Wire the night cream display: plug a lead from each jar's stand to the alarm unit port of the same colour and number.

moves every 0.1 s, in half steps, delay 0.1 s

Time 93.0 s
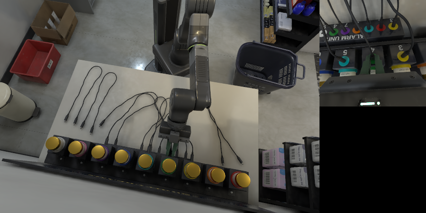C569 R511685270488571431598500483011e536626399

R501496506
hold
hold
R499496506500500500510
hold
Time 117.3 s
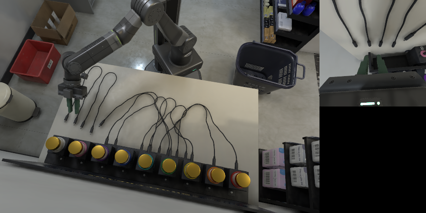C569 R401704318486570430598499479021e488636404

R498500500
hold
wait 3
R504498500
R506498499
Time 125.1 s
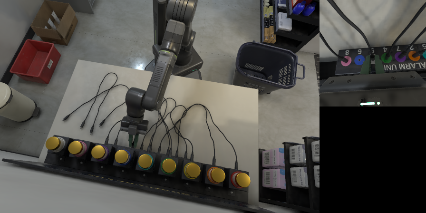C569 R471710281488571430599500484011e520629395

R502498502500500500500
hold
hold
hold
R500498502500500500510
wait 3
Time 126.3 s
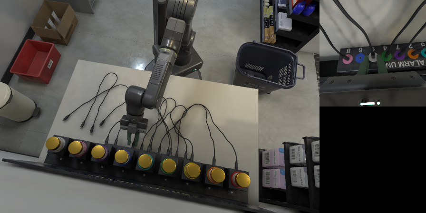C569 R471707283488570430599500484021e521628397

R503426558
R504420564
R496422565
R480428567
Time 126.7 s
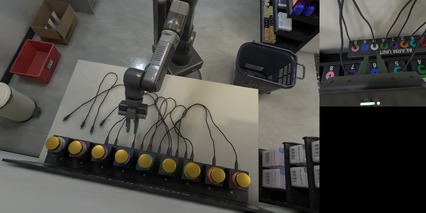C569 R471692295488570430599500484021e524622410

R459446565
R434476556500502500500
R417502546
R408516541
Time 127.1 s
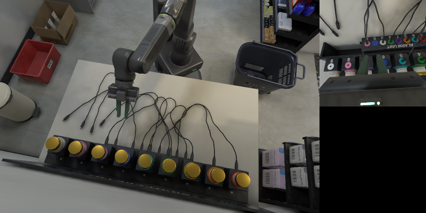C569 R460683308488570430599500483021e525619420

R407522533
R408532519
R411542501
R418550486
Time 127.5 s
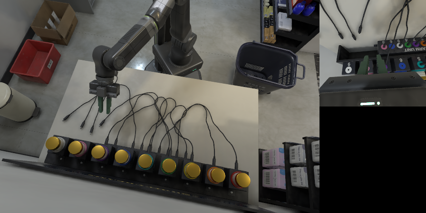C569 R440689313488570430599500483021e516622416

R425552477
R437548475
R449538480
R466524488
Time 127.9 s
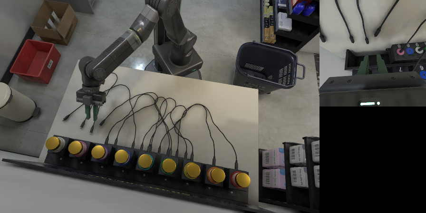C569 R424700308488570430599500483021e503629405

R481514494
R494504499
R500500500
hold
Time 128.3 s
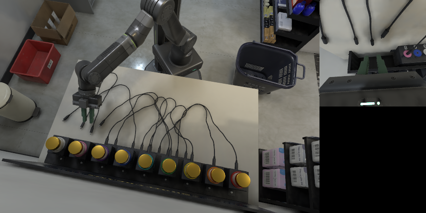C569 R420703307488570430599500483021e498632402

hold
hold
hold
R504498500
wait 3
R502510496
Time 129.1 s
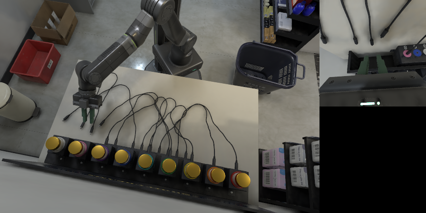C569 R420703306488570430598500483021e498632402

R499524488
R498540480
R497548476502500500500
R498548482
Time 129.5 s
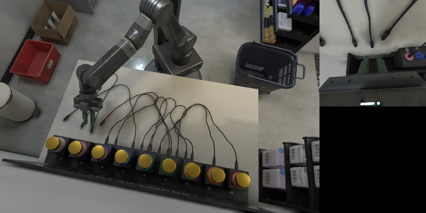C569 R420708304488570430599500483021e496634399

R499542488
R500530496
R502522500
hold
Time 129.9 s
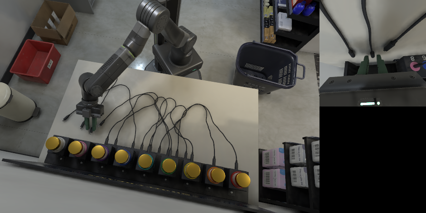C569 R419717301488571431599500483021e494637395

hold
hold
R502498500500500500479
hold
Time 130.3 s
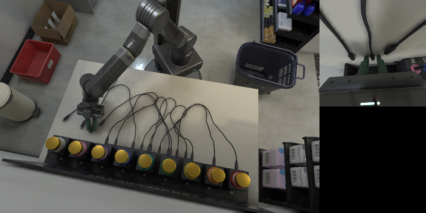C569 R419719301488571431598500483021e493637395

hold
hold
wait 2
R500488504
R501470508
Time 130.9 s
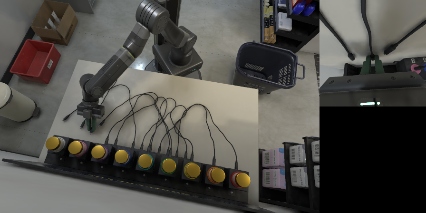C569 R420719301488571431599500483010e493638395

R507448521
R513430541
R528420551
R550422548
